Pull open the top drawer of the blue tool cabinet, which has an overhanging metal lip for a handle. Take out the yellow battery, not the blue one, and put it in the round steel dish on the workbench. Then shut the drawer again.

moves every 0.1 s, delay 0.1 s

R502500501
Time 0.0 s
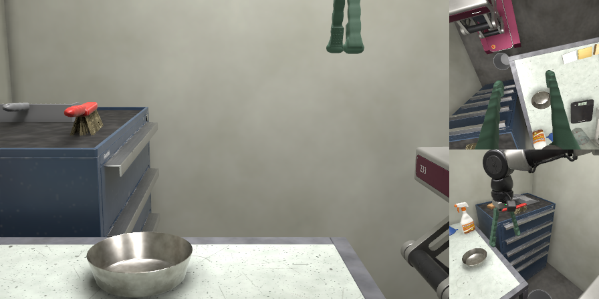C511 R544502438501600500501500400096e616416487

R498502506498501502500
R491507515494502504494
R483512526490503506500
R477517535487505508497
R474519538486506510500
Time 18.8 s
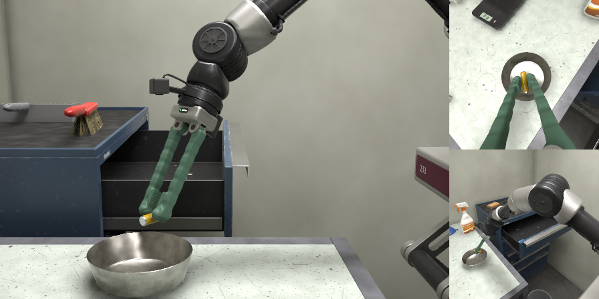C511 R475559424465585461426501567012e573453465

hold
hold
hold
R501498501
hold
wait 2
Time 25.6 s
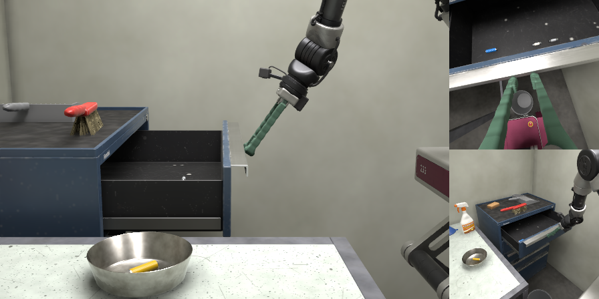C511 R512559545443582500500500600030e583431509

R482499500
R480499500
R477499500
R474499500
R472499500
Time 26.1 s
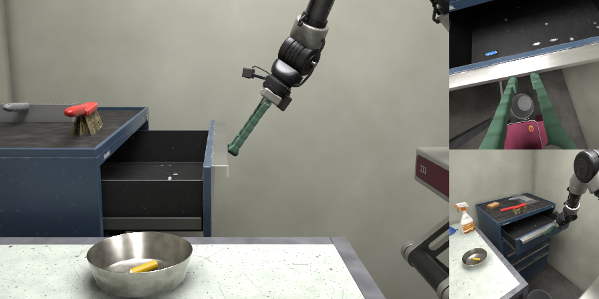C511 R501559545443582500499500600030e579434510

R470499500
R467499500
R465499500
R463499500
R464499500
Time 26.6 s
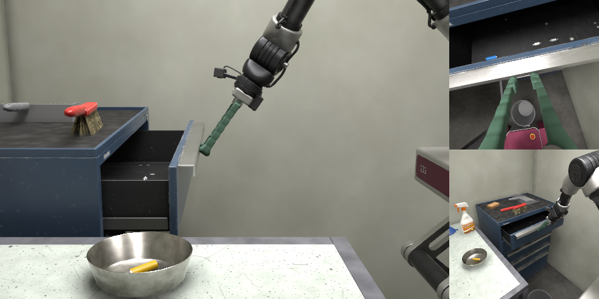C511 R483560545444583500499500600030e572440512

R467499500
R470499500
R472499500
R474499500
R478499500
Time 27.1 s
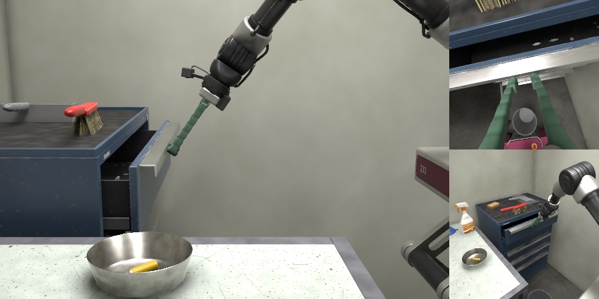C511 R466560545444583500499500600030e564450509

R481499500
R483499500
R485499500
R488499501
R491499500
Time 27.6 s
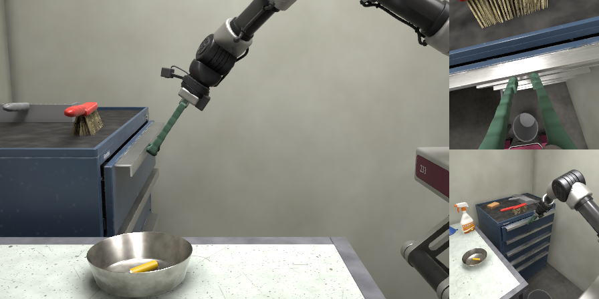C511 R455560545444583500499500600030e559457508

R494499500
R497499501
R499499501
hold
hold
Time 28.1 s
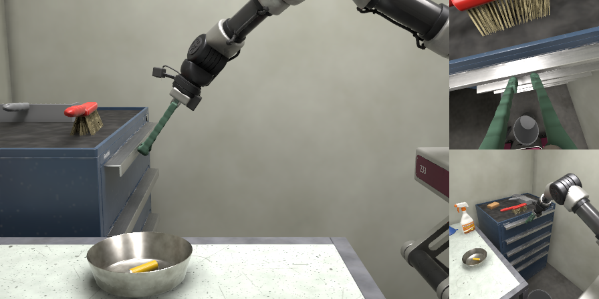C511 R451560545443582500500500600030e558459507

hold
hold
hold
R502498501
hold
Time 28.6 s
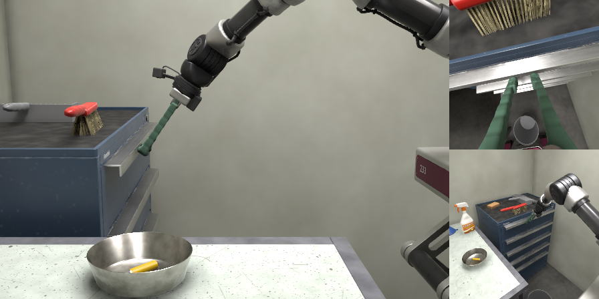C511 R452560545443582500500500600030e558459507

hold
hold
hold
R514493501500500501519
R527486501500500501540
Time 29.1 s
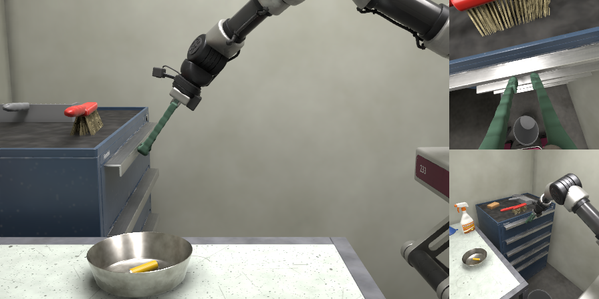C511 R452559545443582500500500600030e559456508

R538478501500500501540e510484496
R544477501499500500540
R538480500499500499527
R527486500
R514493500
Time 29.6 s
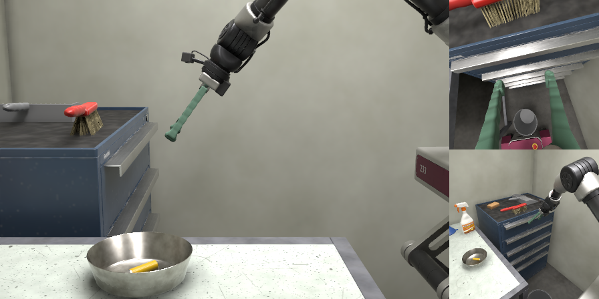C511 R471549545443582500500500600096e572440508

R506498500
R502500500500500500500
R502500500
hold
hold
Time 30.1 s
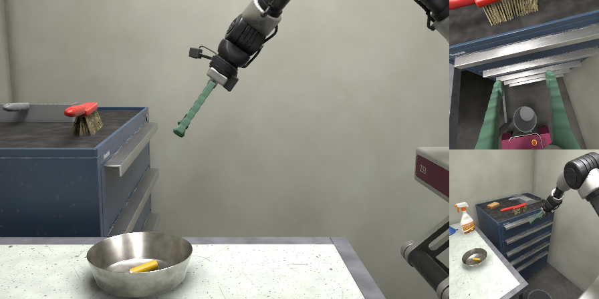C511 R473548545443582500500500600096e573439507

hold
hold
hold
hold
hold
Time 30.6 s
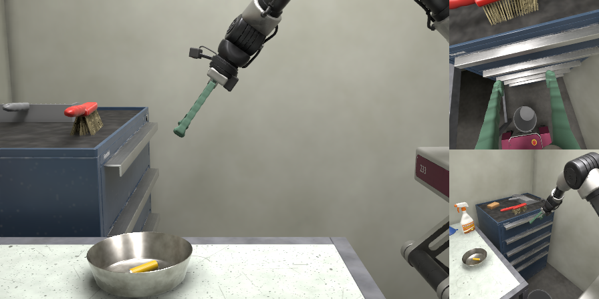C511 R473548545443582500500500600096e573439507

hold
hold
hold
hold
hold
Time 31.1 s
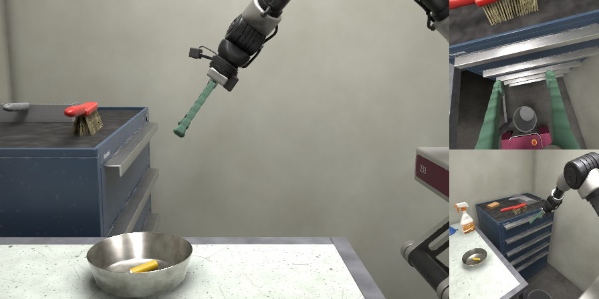C511 R473548545443582500500500600096e573439507

done
